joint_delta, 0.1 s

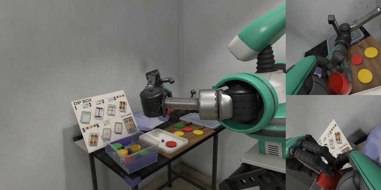R joints 30 18 -21 89 101 -44 19, 561 12 958, -18 98 1, 98 18 1, 46, tips 16 16 125, 23 77 125, 6 75 125, -10 43 56, -22 42 51. L joints 94 30 -77 80 102 -68 -31, 560 17 986, -1 1 -100, -21 98 1, 47, tips 15 -17 124, 24 -78 125, 6 -79 125, -10 -40 59, -21 -40 54. Torso joints 226. Base. Camera -221 845 1341, 74 -62 -24, -65 -76 -5

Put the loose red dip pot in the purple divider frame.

R500500500500500500500486t501511498i500494499m500494499r500499500l500500500 L500500500500500500500485t501486498i500508499m500508498r500499498l500500499 B500500500
